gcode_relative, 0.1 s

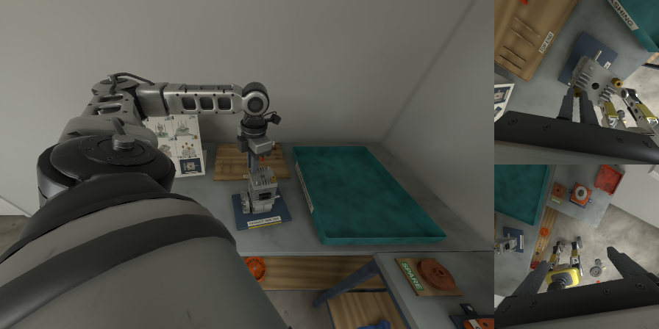R 346 -208 541, 0 0 -100, 0 -100 0, 110. L 332 359 204, 0 0 -100, -16 -99 0, 12. Base. Head 53 42. Camera 90 67 554, 45 59 -67, 80 -60 0

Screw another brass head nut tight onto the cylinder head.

T2 G91 G1 X-0.6 Y-0.4 Z0.0 A0.0 B0.0 C-12.8 S0.2
